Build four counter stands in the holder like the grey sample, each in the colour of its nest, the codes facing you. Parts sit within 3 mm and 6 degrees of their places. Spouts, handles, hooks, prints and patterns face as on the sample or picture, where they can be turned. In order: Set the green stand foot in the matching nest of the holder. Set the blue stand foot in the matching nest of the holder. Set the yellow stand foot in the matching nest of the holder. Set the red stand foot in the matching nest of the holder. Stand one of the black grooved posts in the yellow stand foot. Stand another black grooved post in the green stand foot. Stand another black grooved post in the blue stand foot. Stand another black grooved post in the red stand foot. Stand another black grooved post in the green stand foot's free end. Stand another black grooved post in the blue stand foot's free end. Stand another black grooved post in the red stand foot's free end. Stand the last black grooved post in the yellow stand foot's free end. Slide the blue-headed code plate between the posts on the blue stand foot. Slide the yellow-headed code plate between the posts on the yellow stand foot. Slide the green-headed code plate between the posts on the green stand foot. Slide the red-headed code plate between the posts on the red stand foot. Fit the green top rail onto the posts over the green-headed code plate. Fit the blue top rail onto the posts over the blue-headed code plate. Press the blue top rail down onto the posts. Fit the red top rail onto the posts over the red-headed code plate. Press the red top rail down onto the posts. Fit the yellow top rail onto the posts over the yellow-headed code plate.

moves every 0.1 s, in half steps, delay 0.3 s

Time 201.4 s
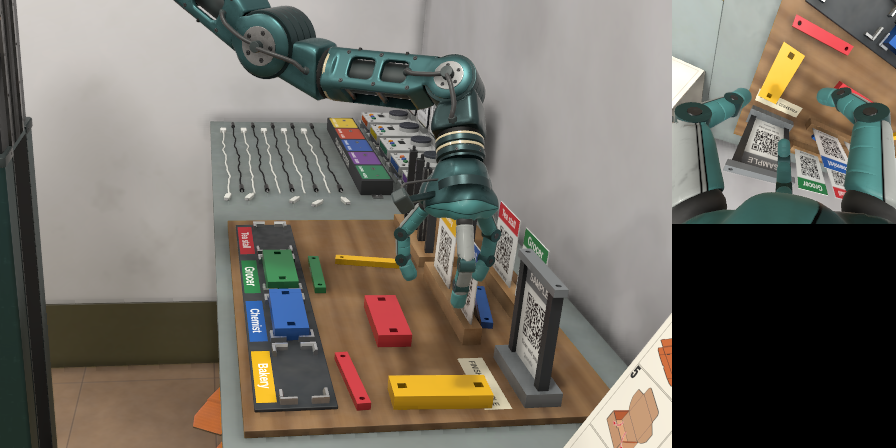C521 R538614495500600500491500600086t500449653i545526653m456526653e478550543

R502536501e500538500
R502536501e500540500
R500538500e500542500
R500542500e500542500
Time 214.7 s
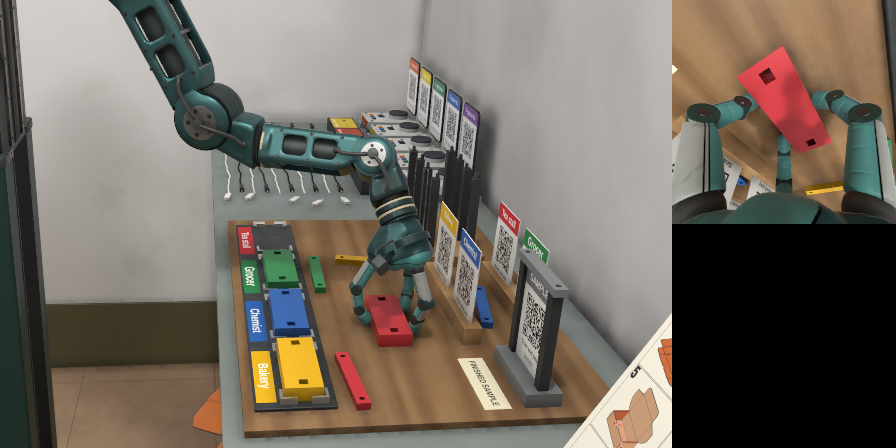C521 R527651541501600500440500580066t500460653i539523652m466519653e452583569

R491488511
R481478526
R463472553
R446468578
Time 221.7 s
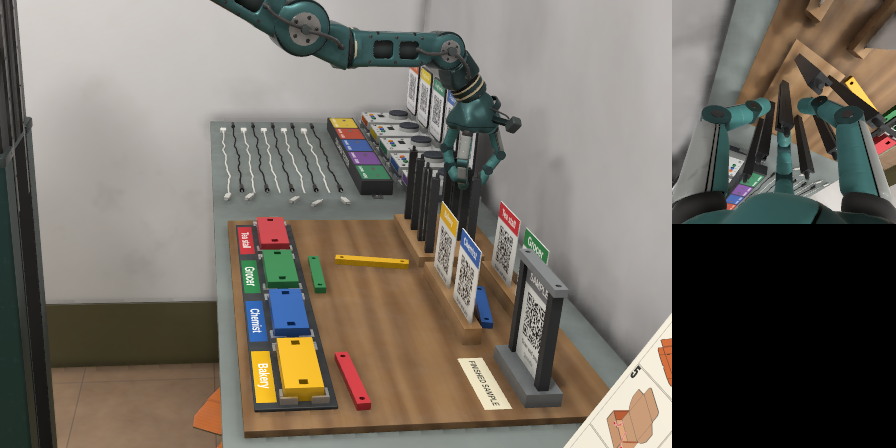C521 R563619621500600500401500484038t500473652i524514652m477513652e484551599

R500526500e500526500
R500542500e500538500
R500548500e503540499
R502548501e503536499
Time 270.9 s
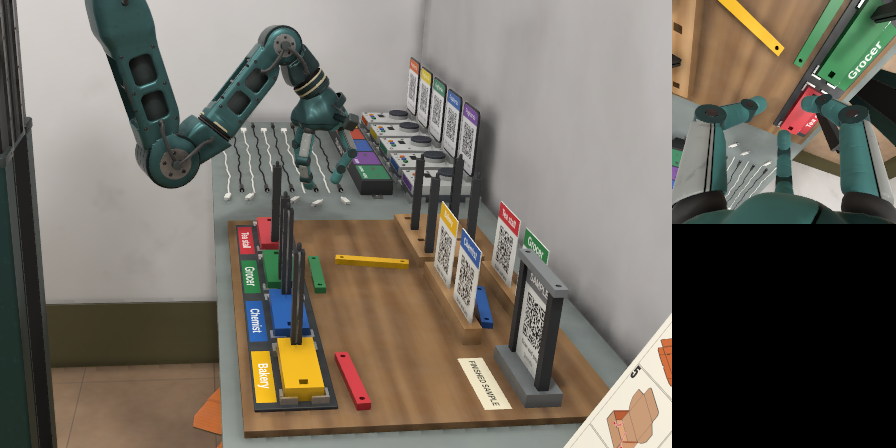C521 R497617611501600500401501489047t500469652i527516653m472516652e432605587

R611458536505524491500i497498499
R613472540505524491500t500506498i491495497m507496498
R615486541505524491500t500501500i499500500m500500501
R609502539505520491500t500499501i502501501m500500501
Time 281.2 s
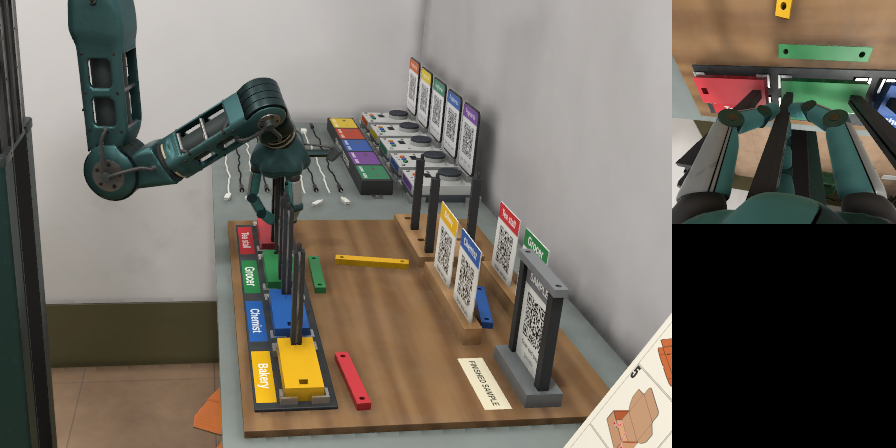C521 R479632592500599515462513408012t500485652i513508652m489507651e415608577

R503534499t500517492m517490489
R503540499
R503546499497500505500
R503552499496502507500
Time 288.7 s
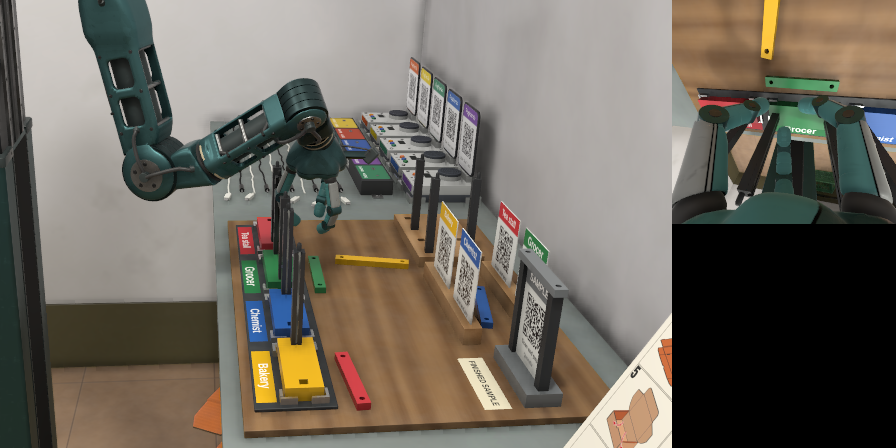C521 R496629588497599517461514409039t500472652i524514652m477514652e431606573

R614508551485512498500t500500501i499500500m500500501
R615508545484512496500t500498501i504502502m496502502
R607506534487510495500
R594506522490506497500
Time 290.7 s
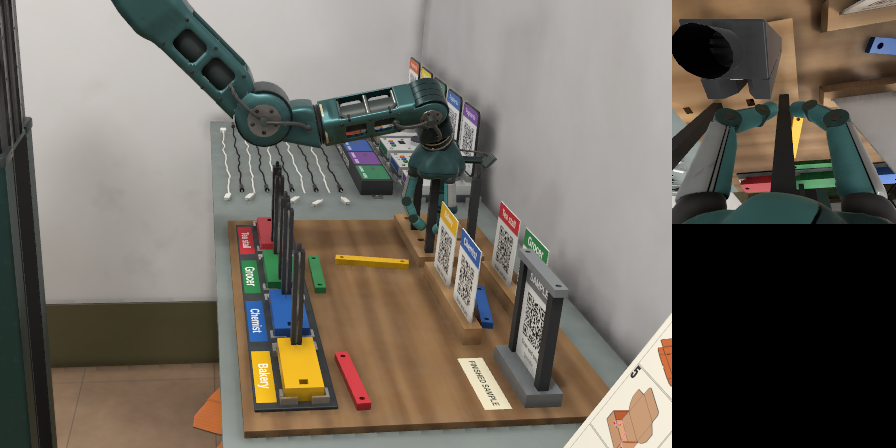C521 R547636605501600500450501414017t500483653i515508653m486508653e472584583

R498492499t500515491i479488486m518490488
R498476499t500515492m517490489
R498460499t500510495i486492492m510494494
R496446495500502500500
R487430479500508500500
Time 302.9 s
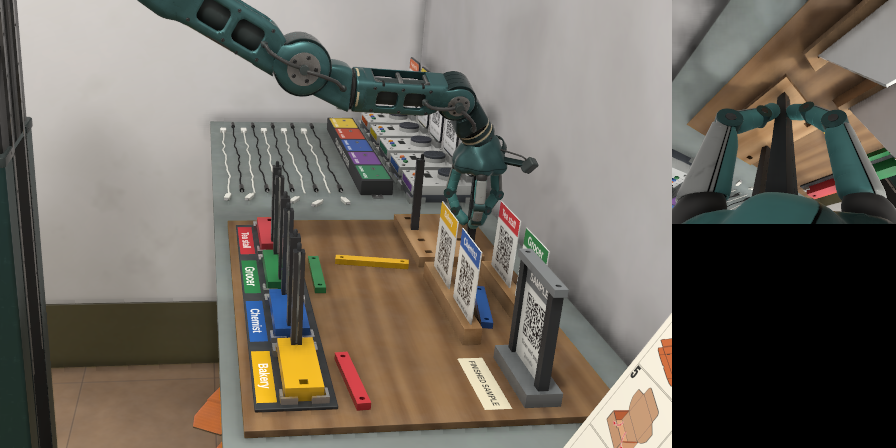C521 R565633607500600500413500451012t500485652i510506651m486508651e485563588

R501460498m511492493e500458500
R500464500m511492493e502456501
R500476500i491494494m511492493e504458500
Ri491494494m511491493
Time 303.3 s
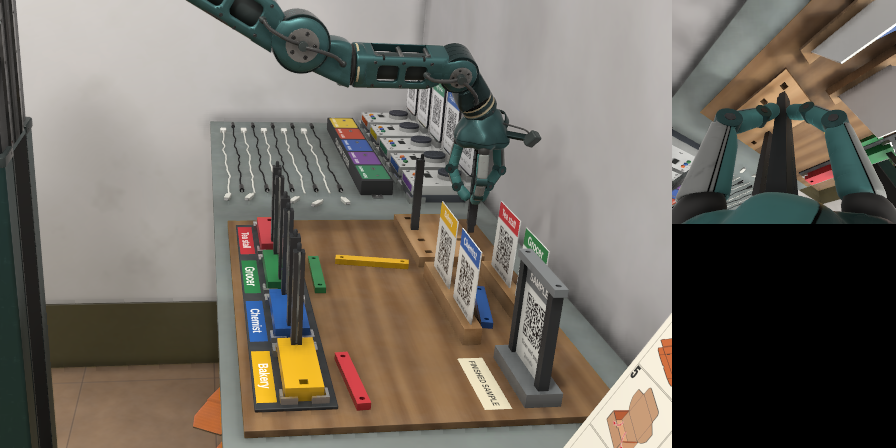C521 R565622607501600500413501451012t500485652i511506651m486508652e485554588

R500500500i491494494m511491493
Ri491494494m511491493
Ri491494494m511491493
Ri491494494m510491493
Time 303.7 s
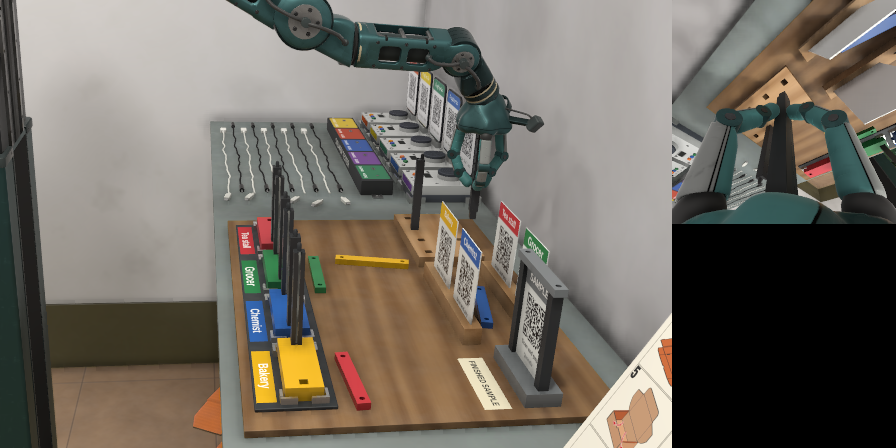C521 R565616607500600500413501451012t500485652i511506651m486508652e486546588

R492500502i491494494m510491493
R475502507i491493494m510491493
R455504511500496500500i491493494m510491493
R438504515500490500500i491493494m510490493
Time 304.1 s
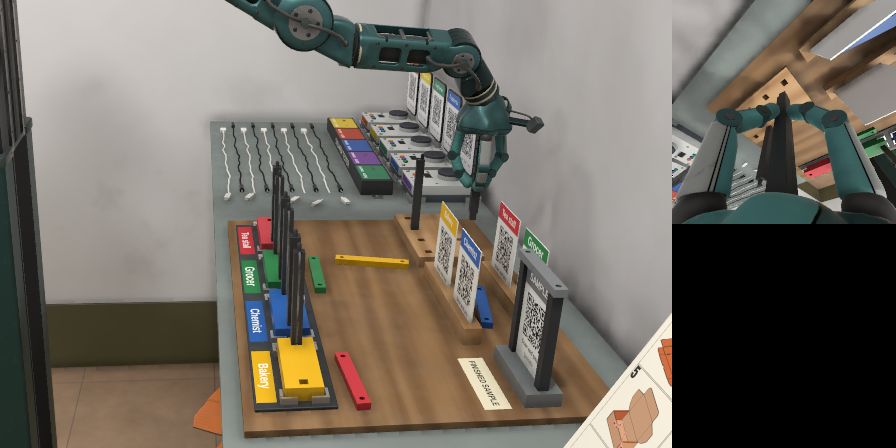C521 R565617607500600500413501451012t500485652i511506651m486508652e485547588

R425506519500482500500t500511495i489492493m512489492
R408508523500466500500t500513494i487491492m514488491
R400508526499452502500t500514493i485490490m516487490
R404506526499442502500i485490490m516487490
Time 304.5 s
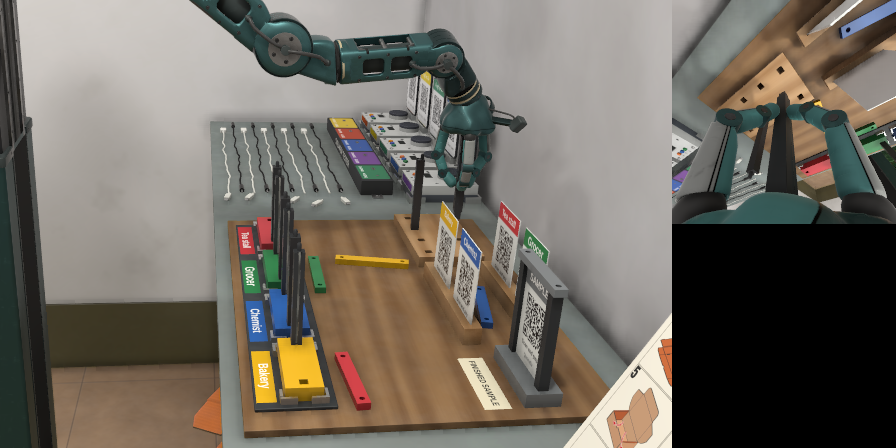C521 R557617609501600500414501448012t500485652i511506651m486508651e476559588

R412506525499436502500i485490490m516487489
R416508526501432503500i486490490m515487489
R417508524501432503500i486490490m515487489
R417506524502434501500i486490490m515486489
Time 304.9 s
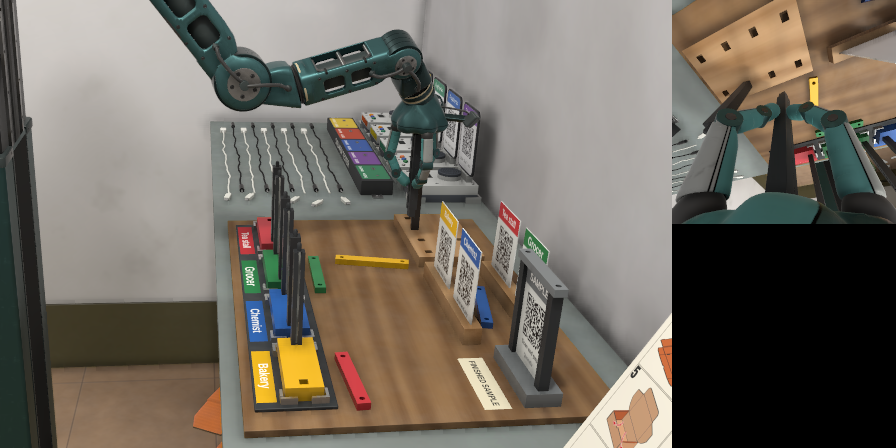C521 R536619614501600500436500423012t500485652i510506651m487508652e461573587

R417506524502434501500i486490490m515486489
R417506524499432502500i486490490m515486489
R417508524500432500500i486490490m515486490
R414508525503434495500i486490490m515486490
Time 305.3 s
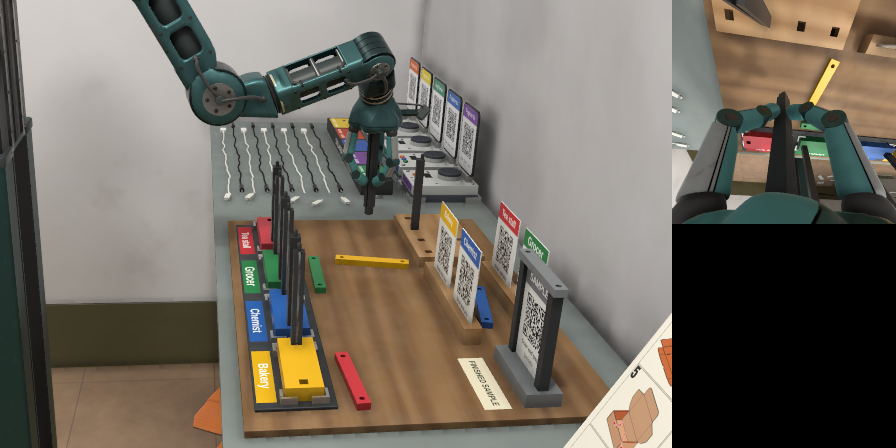C521 R517621620501600500481500402011t500485652i510506651m487508651e451578587

R410508524504438493500i486490490m515486489
R400510526504446493500t499514493i486490490m515486489
R400512526501456498500i486490490m515486489
R413514524496472507500t499513493i488491491m513487490
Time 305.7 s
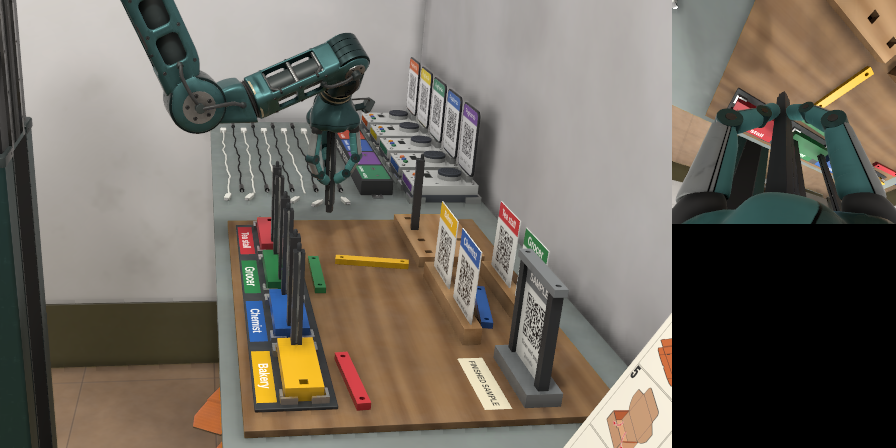C521 R499623625503600501531500405011t500485652i510506651m487508652e442582587

R438516520494486510500t499512494i489491492m512487491
R465522512495494509500t499511494i491493493m510488492
R485522505t499510495i492493495m509489493
R495512501t499510495i492493495m509489493
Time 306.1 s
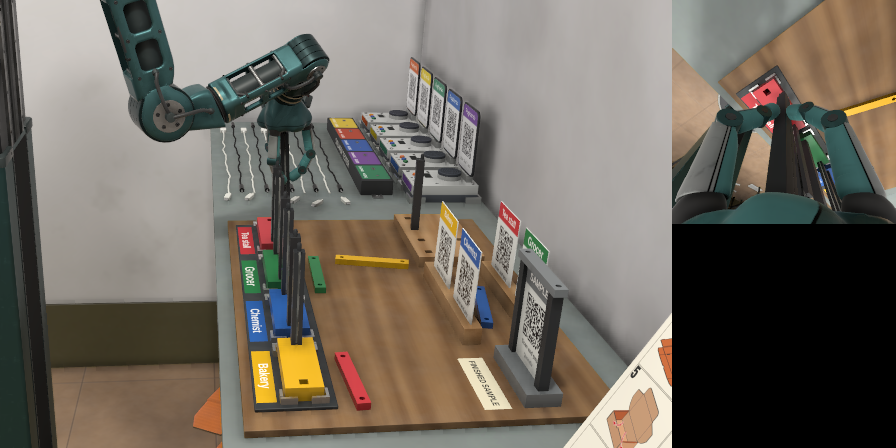C521 R478625630504600502560499420012t500485652i510506651m487508652e430585586

Rt499510495i492493495m509489493
Rt499510495i492493495m509489493
Rt499510495i492493495m509488493
Rt499510495i492493495m509488493
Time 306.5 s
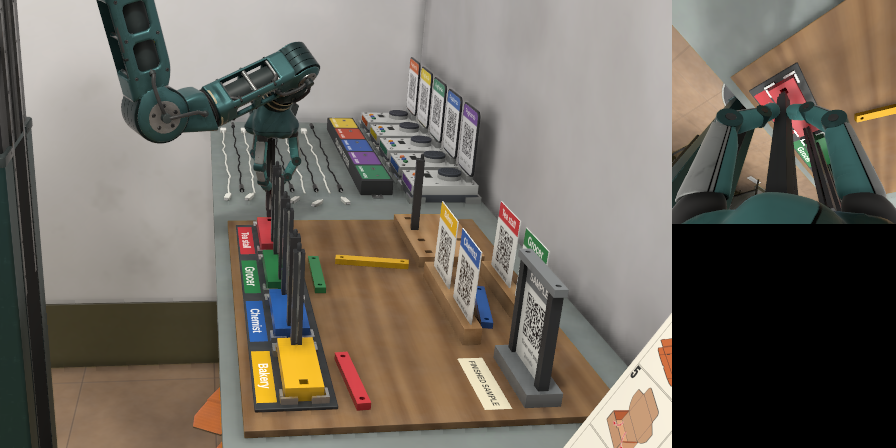C521 R473629632500600500562500422012t500485652i511506651m486508652e428586585

Rt499510495i492493495m509488493
R502502501t499510495i492493495m509488493
R503504502499502502500t499510495i492493495m509488493
R505506503t499510495i492493495m509488493
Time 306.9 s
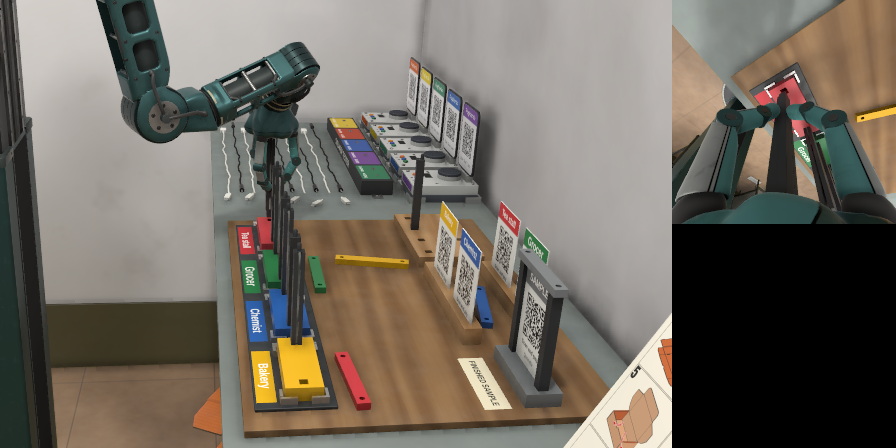C521 R473629632500600500562500422012t500485652i511506651m486508651e428586585

R503506502t499510495i492493495m509488493
R502506501t499510495i492493495m509488493
R500506500t499510495i492493495m509488493
R500506500t499511495i492493495m509488493
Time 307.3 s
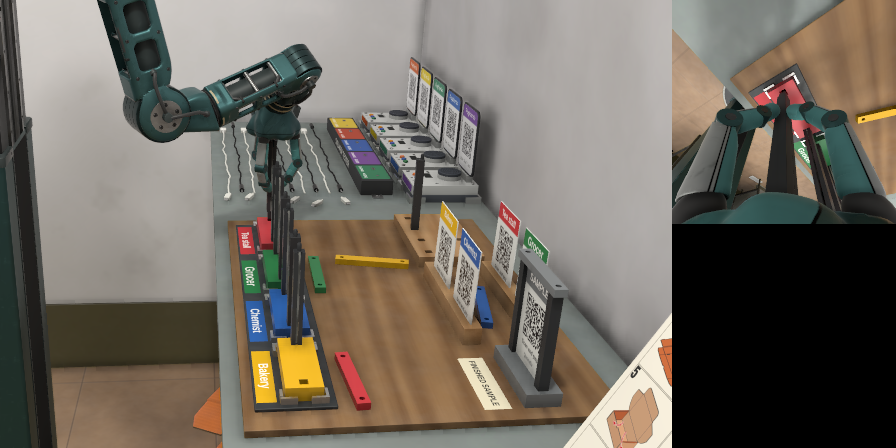C521 R473630632499600500561500421012t500485652i511506651m486508651e429586586

R500506500t499511495i492493495m509488493
R500508500t499511495i492493495m509488493
Rt499512494i490492493m511487492
R500506500t499513493i488491492m513485491
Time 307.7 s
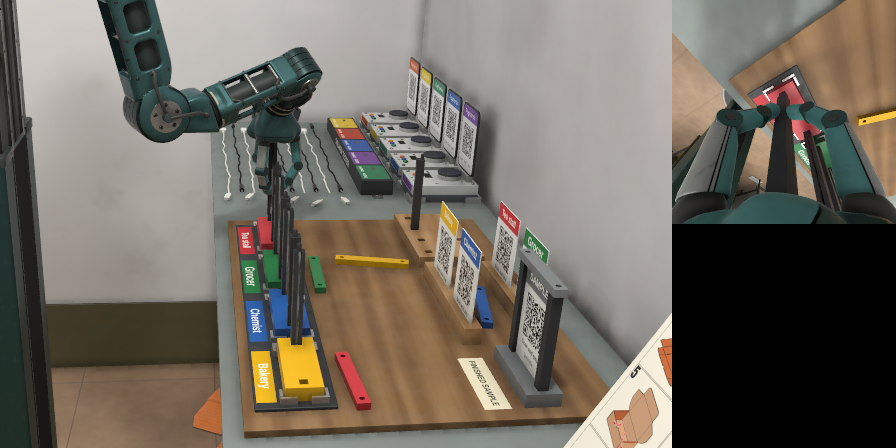C521 R473631633500600500561500421012t500485652i511506651m486508651e429586586

Rt499515492i486489490m514484489
Rt499515492i487490490m514484489
Rt499515492i487490491m514484489
Rt499515492i487490491m514484489
R499506497t499515492i487490491m514484489
R499512497t499515492i487490491m514484489
R498518499t499515492i487490491m514484489
R500522500t499515492i487490491m514484489
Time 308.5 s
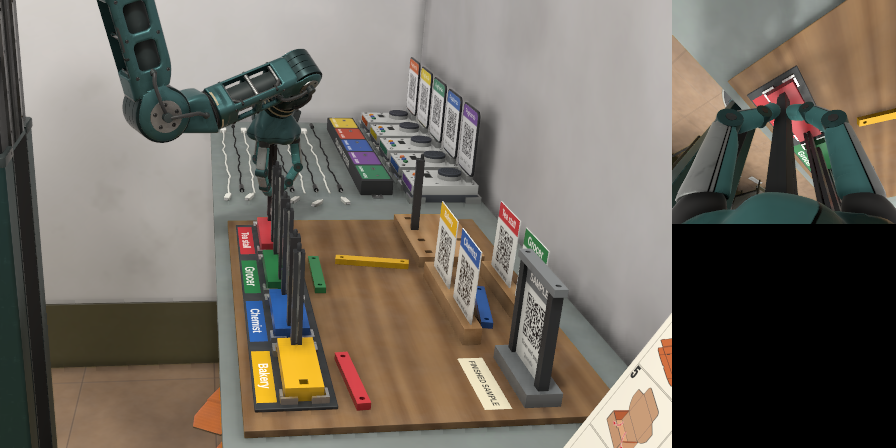C521 R473632633500600500561500421011t500486652i510506650m486508651e429586586

R500526500t499515492i488490491m514484489
R498526499t499515492i488490491m514484489
R498526499499500502500t499515492i488490491m514484489
R499530497t500513493i485491490
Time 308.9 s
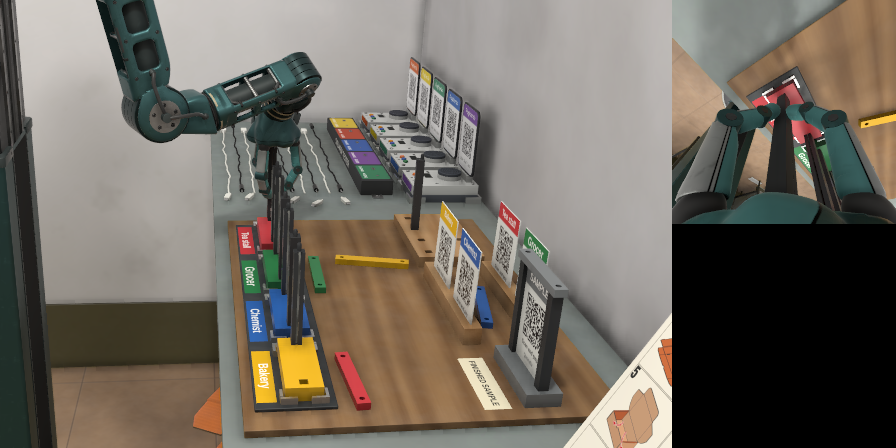C521 R473634633500600500561500421011t500486652i510506650m486508651e428586586

R499534497
R498534499
hold
hold
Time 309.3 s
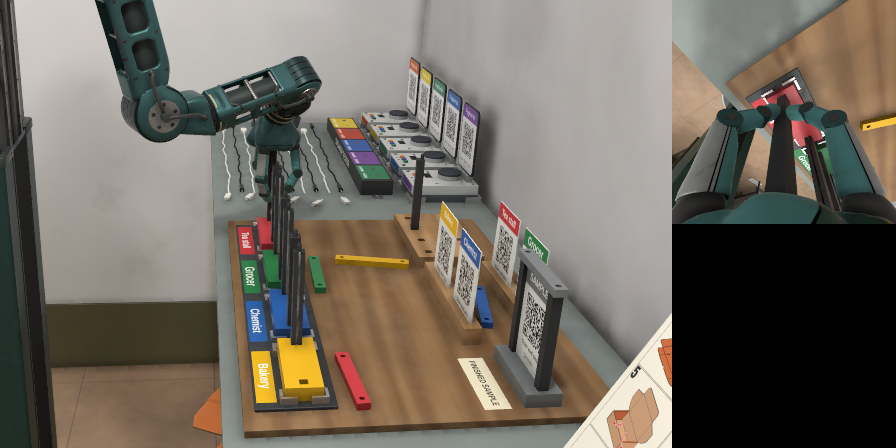C521 R473635633500600501561501421011t500486651i510506650m486508651e428586586

R498524499t500508496i491495495m511494494
R498514499499500502500t500501499i498499499m502499499
R498508499500500500500t500499500i501500500m499500500
R498502499t500499500i501501500m499501500
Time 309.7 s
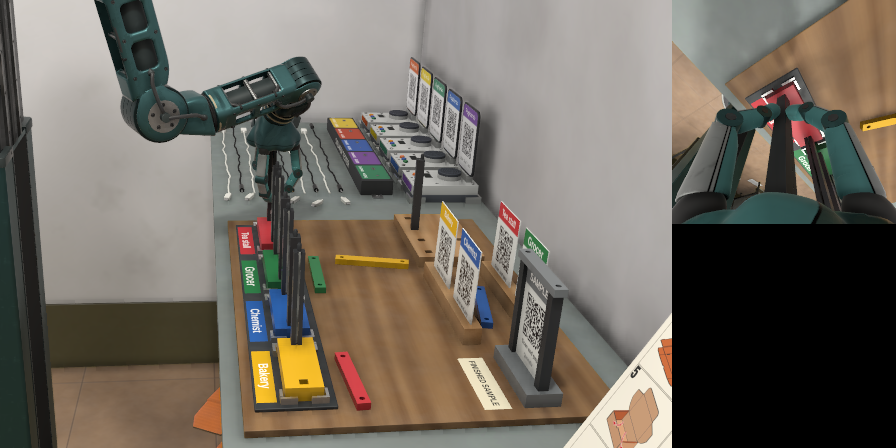C521 R474635633500600501561501421011t500486651i510506650m486508651e429586586

R498502499500500500500t500498500i501501500m499501500
R498502499t500498500i502501500m498501500
Rt500492500i508504501m493504500
R500502500t500487500i514508501m488507500
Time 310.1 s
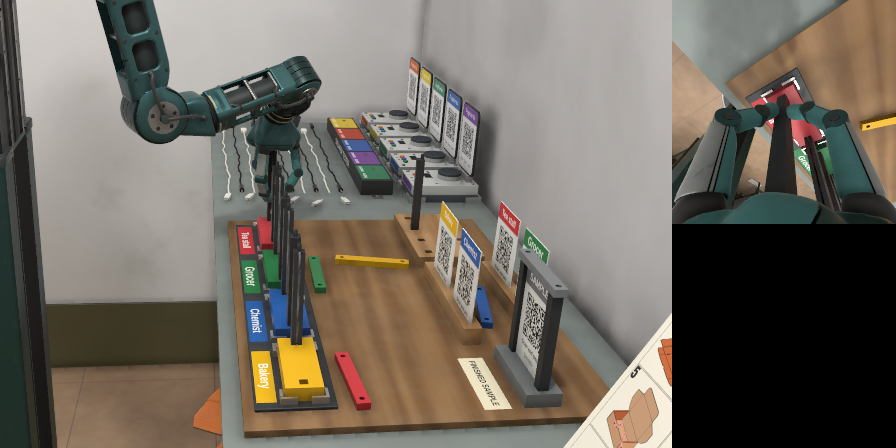C521 R474635633500600501561501421015t500484652i511507651m484509652e428586585

R500500500t500485501i515509502m488507501
R503496499i512507501
R513486501500502500500
R530472504500506500500t500498500
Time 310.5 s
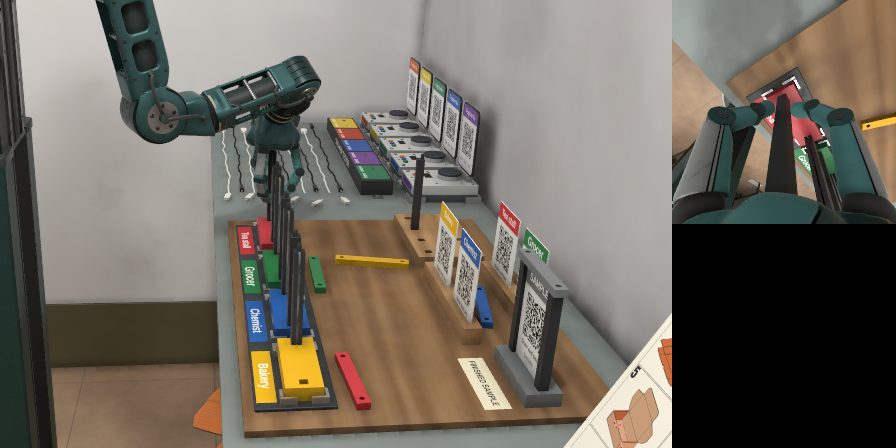C521 R473634633500600501561501421030t500476652i518510651m479512652e428586585

R560462504500516500500
R589460505500530500500
R602474503500548500500
R601490500499560502500
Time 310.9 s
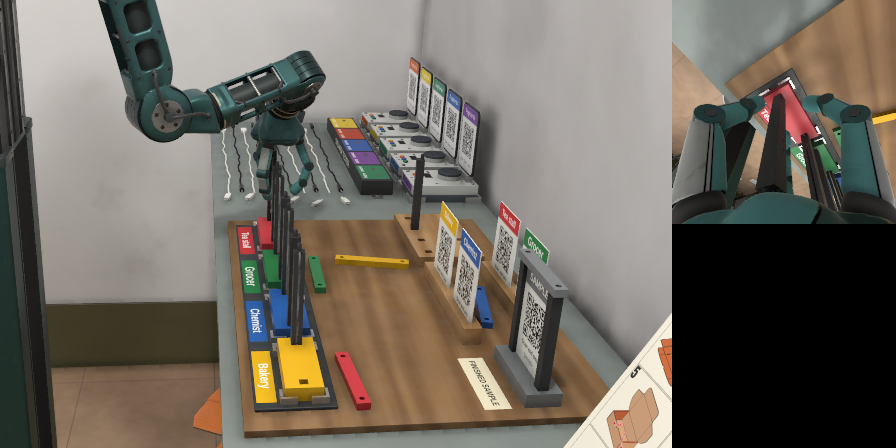C521 R477631633500600501560501420052t500466653i529517652m471517653e430585586

R597508496500566500500
R595518495498568499500
R593522495498566499500
R596522497499566497500
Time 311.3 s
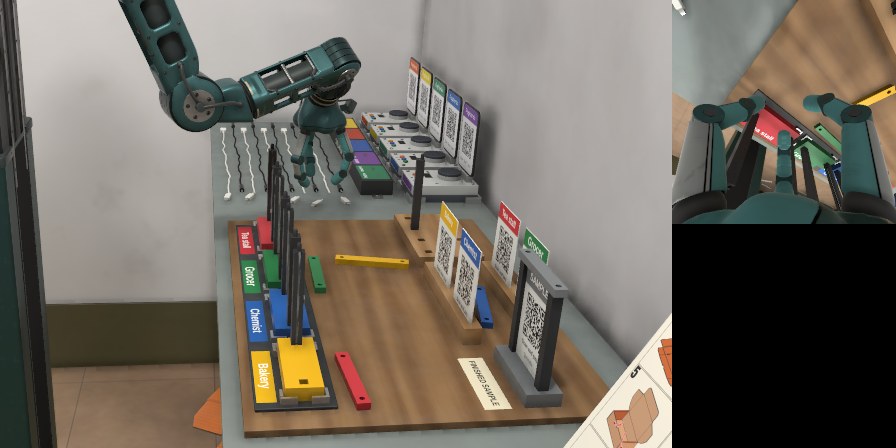C521 R497625633499600501530501405052t500465653i530517652m471517653e443581590

R598522498499562497500
R597520500499556497500
R589518502499542497500
R575516502499526497500
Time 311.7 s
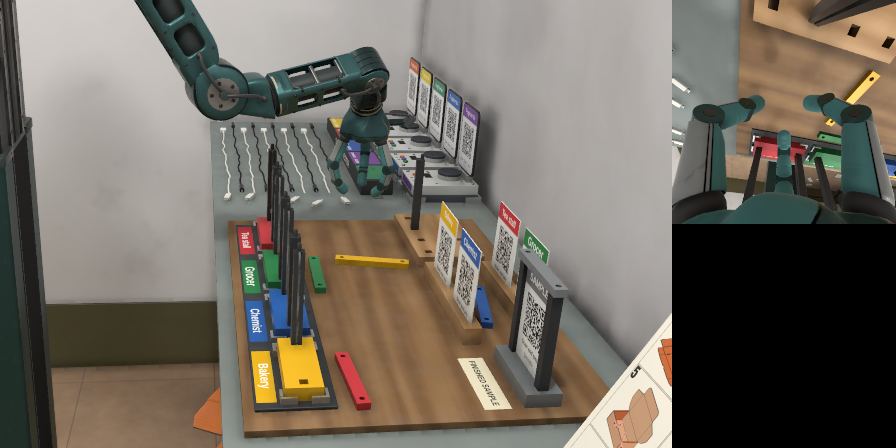C521 R518630632499600500481500402052t500465653i530517652m471517653e453576592

R557512501499512497500
R538508501
R521504500501502498500
hold
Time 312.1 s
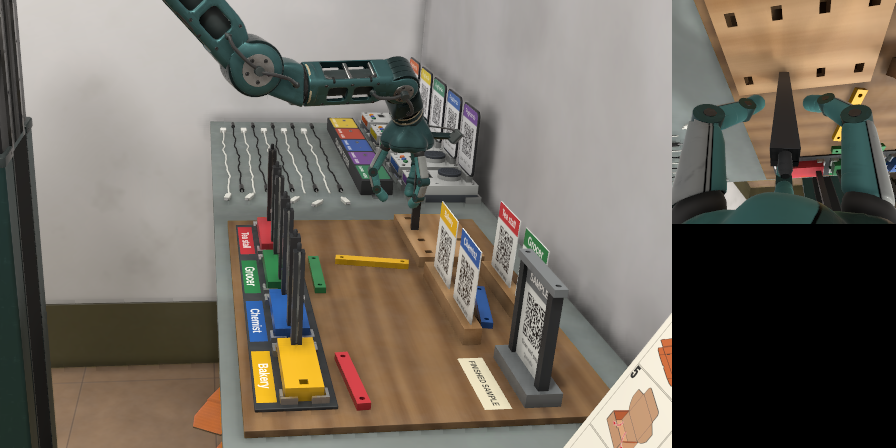C521 R537633632499600500450499413052t500465653i530517652m471517653e467566596

hold
hold
hold
R500504500500498500500t500503500i498499500m503498500
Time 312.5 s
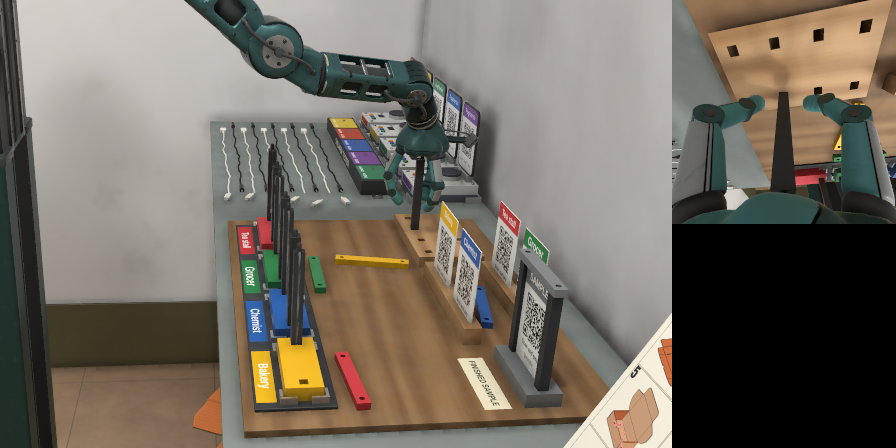C521 R543634632500600500448500414052t500465653i530517652m471517653e473560597

R500506500t500509500i493496500m508496500
R500506500t500512500i490494500m511494500
R500508500t500512500i490494500m511494500
R500506500t500512500i490494500m511494500
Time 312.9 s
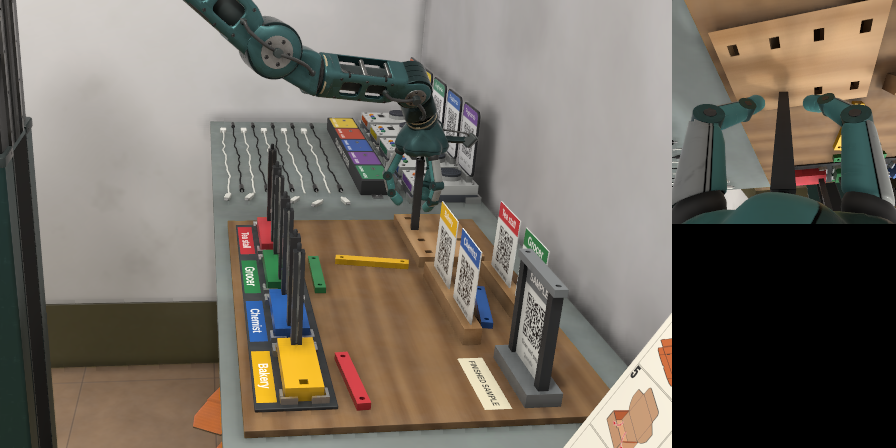C521 R543635632500600500449500414052t500466653i530517652m471517653e473560597

R500506500t500511500i490494500m510494500
Rt500506500i496497500m505497500
Rt500500499i495497500m504498500
Rt500505497i495497497m505497497
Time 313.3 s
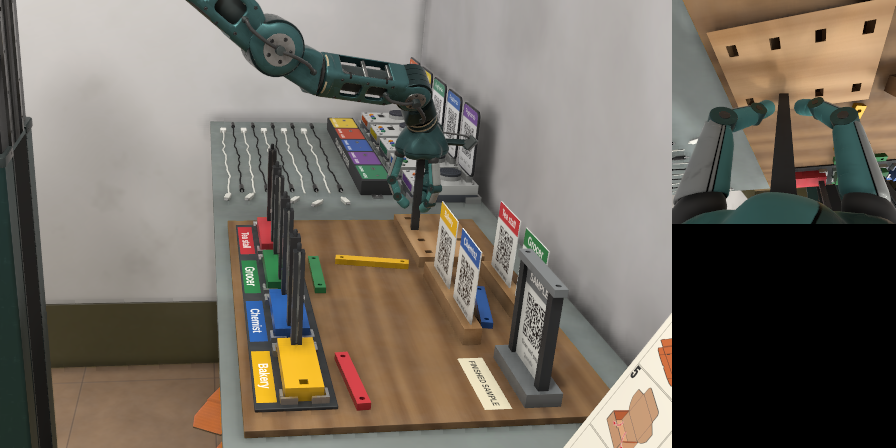C521 R543636632500600500449500414025t500480653i519511653m483510653e474559597

R498502499t500511495i488493493m512493493
R498490499t500516492i483490489m518490488
R498476499t500518491i481489487m519489487
R497466489
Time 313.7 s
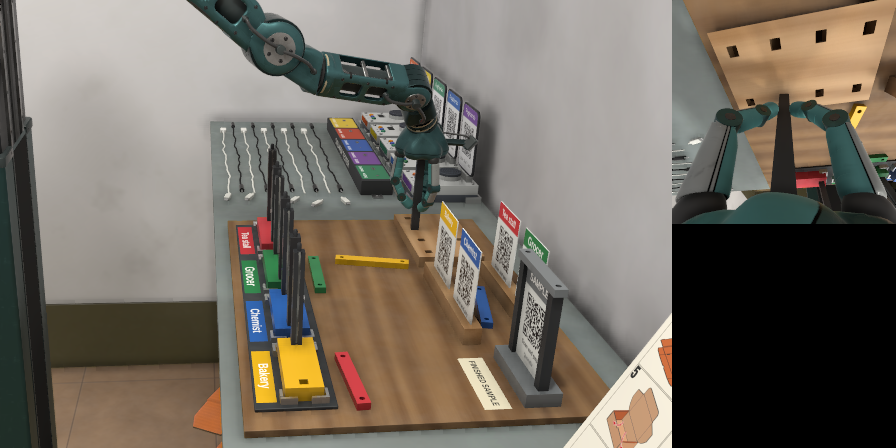C521 R543636632500600500449500414014t500484653i514508653m488507653e474559597

R493464473i481489488
R484466440i481488488
R476470410i481488488
R473478390500504500500
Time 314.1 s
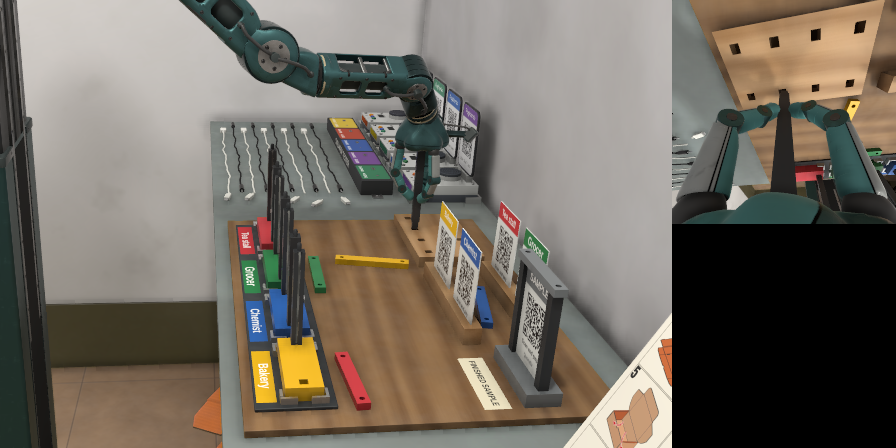C521 R542631631500600500449500414011t500485652i513508652m490506652e472562596

R470482384500510500500
R468486383499518502500
R468486383499528502500
R471486382499540502500
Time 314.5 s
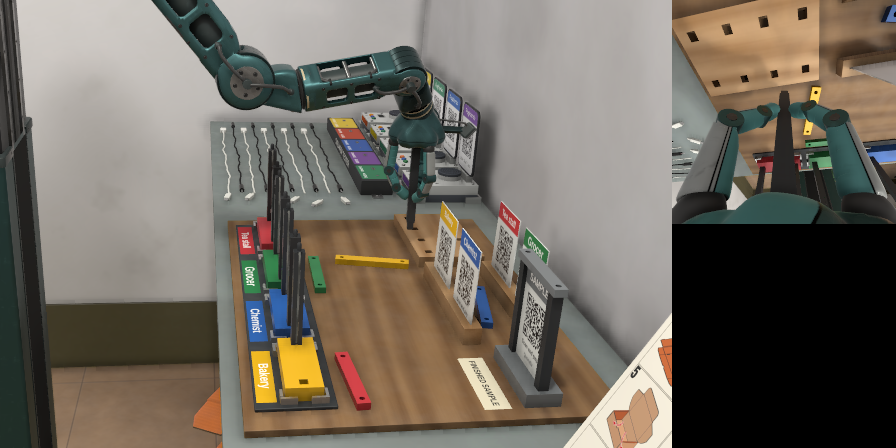C521 R537625611501600501447501415011t500485652i513508652m490506652e463571587

R471486382499548502500i481488487
R468488383499554502500i481487487
R468488383497558501500i481487487
R468488383497558501500i481487487
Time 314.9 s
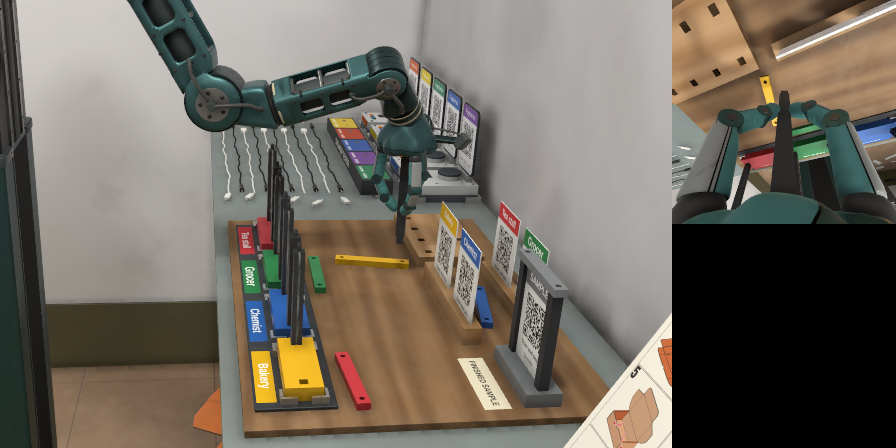C521 R530621585500600501428501430011t500485652i513508652m490506652e454577576

R466488383498558499500i481487487
R463490384500558500500i481487487
R459492387499558502500i481487487
R456492387497558501500i481487487
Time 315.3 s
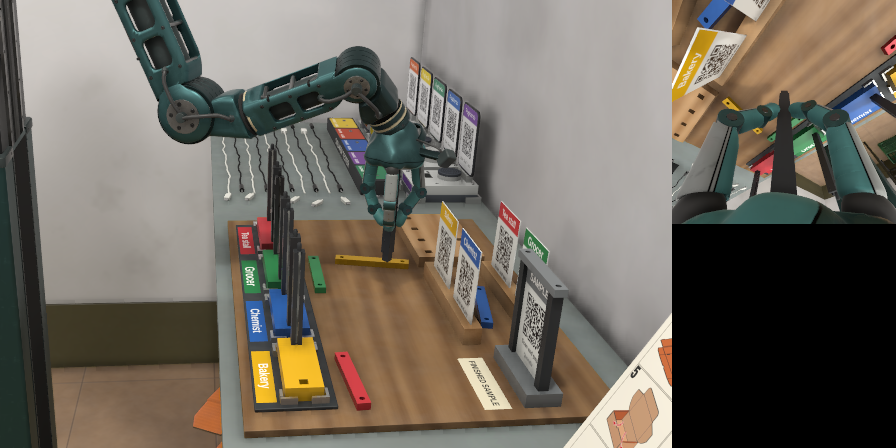C521 R523619559500600500406500467011t500485652i513508652m490506652e446581570

R455494386497554501500i481487487
R452494387499546502500i481487487
R451494389499538502500i482487487
R451496389497528501500i482486487
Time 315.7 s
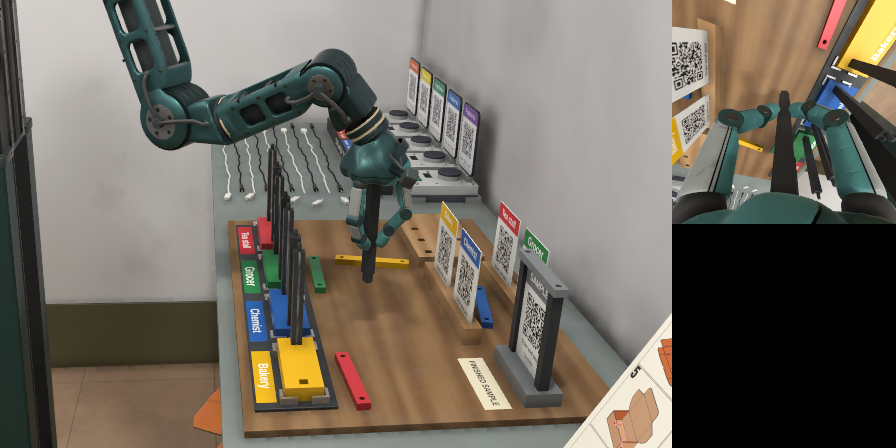C521 R513617534501600500401500511011t500485652i513508652m490506652e441582564

R451498389497518501500i482486487
R452508391i482486487
R455520398500502500500i482486487
R466538423i482486487m517489489
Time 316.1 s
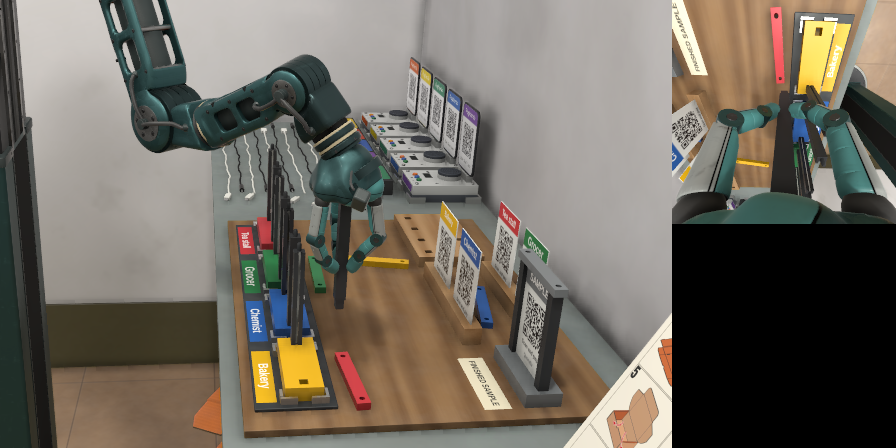C521 R502616510500600500407500536011t500485652i513508652m490506652e439581557

R477550448i482486487m517489489
R489548475i482486487m517489489
R497536494i482486487m517489489
R501520503i482486487m517489489
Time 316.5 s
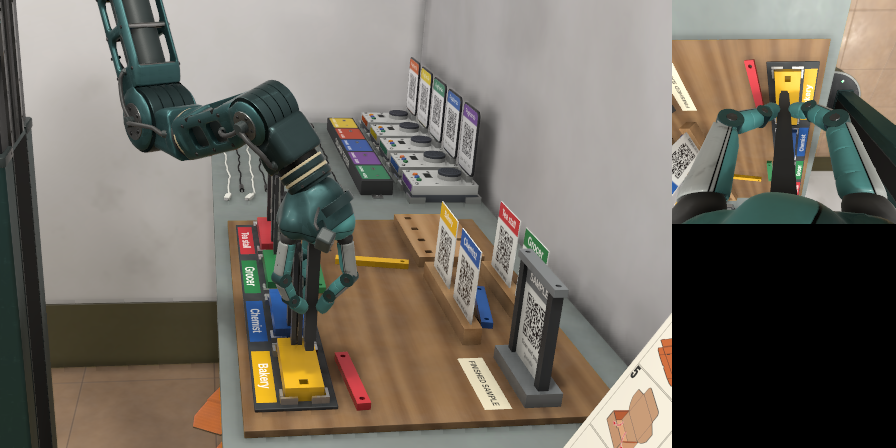C521 R494622490500600501408500538011t500485652i513508652m490506652e438579547

Ri482486487m517489489
R500500500i482486487m516489489
Ri482486487m516489489
Ri482485487m516489489
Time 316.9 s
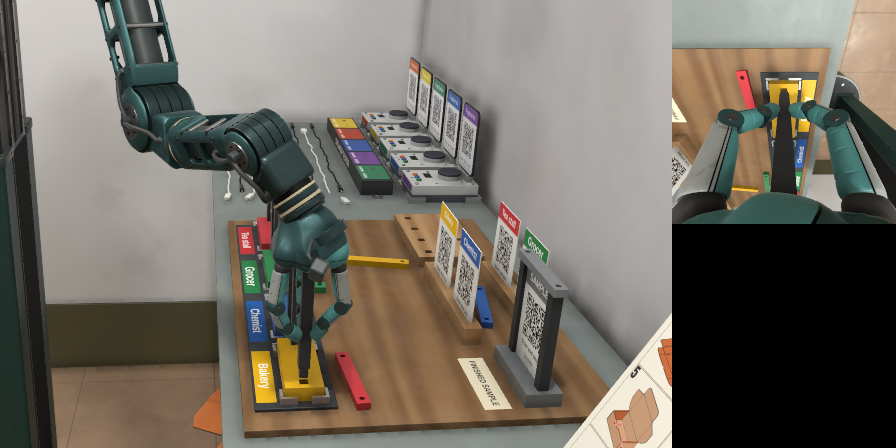C521 R493629488500600500407500538011t500485652i513508652m490506652e437579547

Ri483485487m516489489
Ri483485487m516489489
R502502501i483485487m516489489
R502506501498500499500i483485487m516489489
R500508500i483485487m516489489
R500508500t501517491i483485487m516489489
R500506500t501517491i483485487m516489489
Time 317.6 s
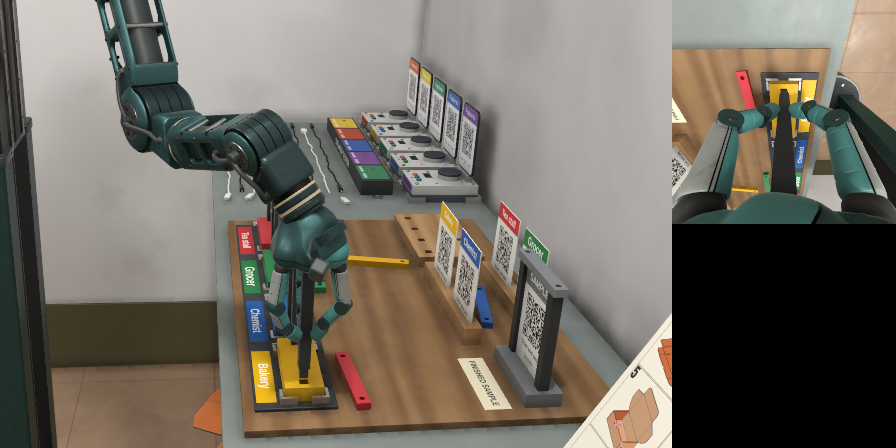C521 R493629488500600500407500538011t500485652i513508652m490506652e437579547

R500506500t501517491i483485487m516489489
R500508500t501517491i483485487m516489489
R499508502t501517491i483484487m516489489
R499508502t501517491i483484487m516489489
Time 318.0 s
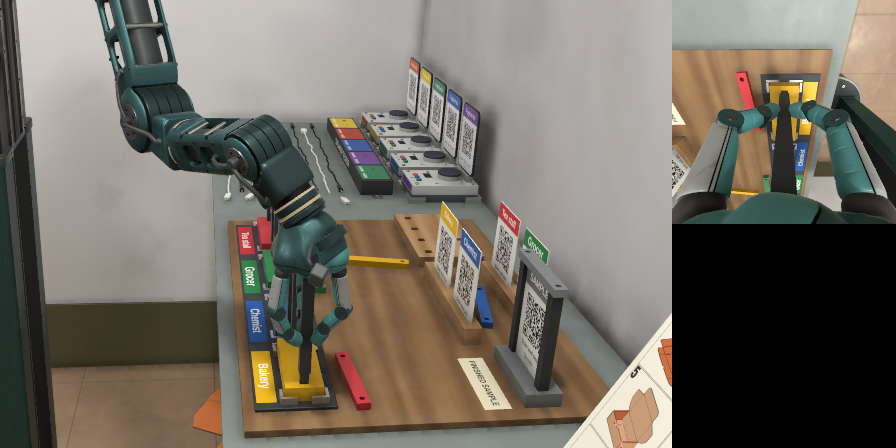C521 R493630488500600499407501538011t500485652i513508652m490506652e436579547

R499510502t501517491i483484487m516489489
R500510500t501517491i483484487m516489489
Rt501517491i483484487m516489489
Rt501517491i483484487m516489489
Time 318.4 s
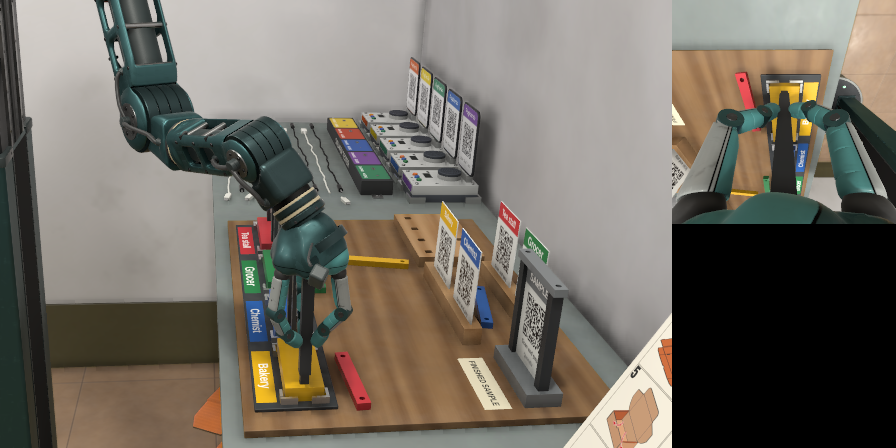C521 R493631488501600499407501538011t500486652i513508652m490506652e436579547

Rt501517491i483484487m516489489
Rt501517491i483484487m516489489
R499504502t501517491i483484487m515489489
R499500502502498501500t501517491i483484487m515489489
R499498502t501517491i483484487m515489490
R499496502503498499500t501518491i483484487m515489490
R499498502t501518491i483484487m515489490
R500502500t501518491i483484487m515489490
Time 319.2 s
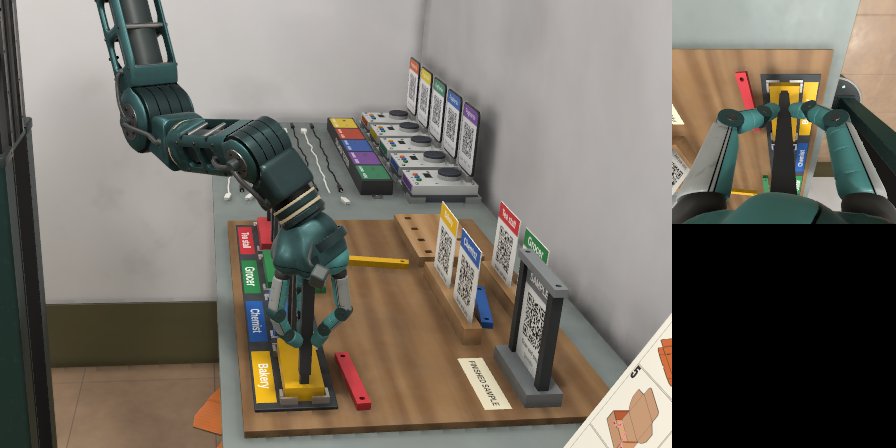C521 R493631488500600500407501537011t500485652i513508652m490506652e436579547

R500506500t501517491i483484487m515489490
R500508500t501516491i484484487m514489490
R500508500t501516492i484484488m514490491
Rt501516492i484484488m513490491
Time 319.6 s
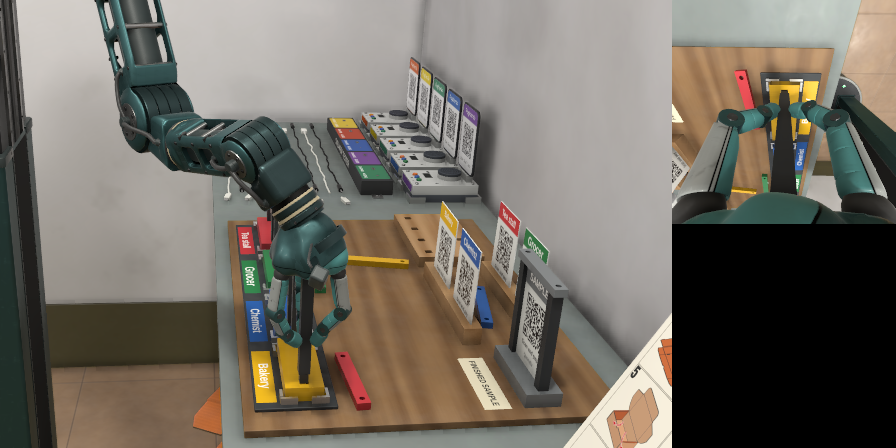C521 R493631488501600501407501537011t500486652i513508652m490506652e436579547

Rt501516492i484484488m513490491
Rt501516492i484484488m513490491
Rt501516492i484484488m513490491
Rt501515492i485484489m513490492
R499506502t501515492i485484489m513490492
R499512502t501515492i485484488m512490492
R499520502t501515492i485484488m512490492
R499526502502500501500t501515492i485484488m512490492
R499528502502500504500t501515492i485484488m513490491
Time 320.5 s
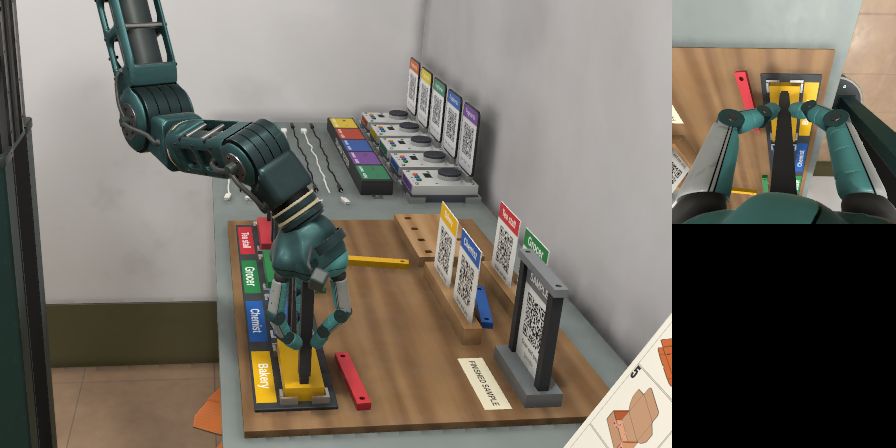C521 R493632488501600500407501537012t500486652i513508652m489506652e436579547

R499532502t501516492i484484488m513490491
R499536502502500504500t501516492i484483488m513490491
R499536502505500503500t501516491i483483487m514489491
R498540503t500516492i481489489m519489488
